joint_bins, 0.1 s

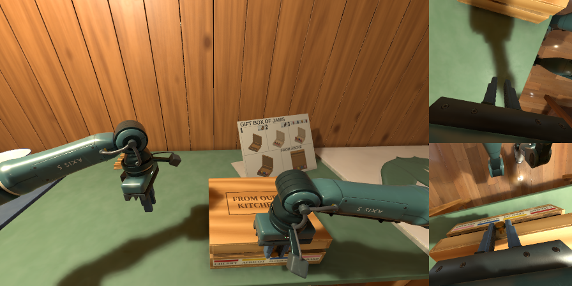R joints 78 50 -83 132 -99 93 82, 332 -158 101, 4 0 -100, -1 100 0, 22. L joints 84 42 -76 108 -91 101 -25, 436 165 162, 0 0 -100, -100 0 0, 15. Torso joints 360. Base. Camera 122 -3 517, 88 -3 -47, -4 -100 0

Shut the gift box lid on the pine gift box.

126 128 127 128 126 127 127 43 128 128 128 128 128 128 128 36 128 128 128 128
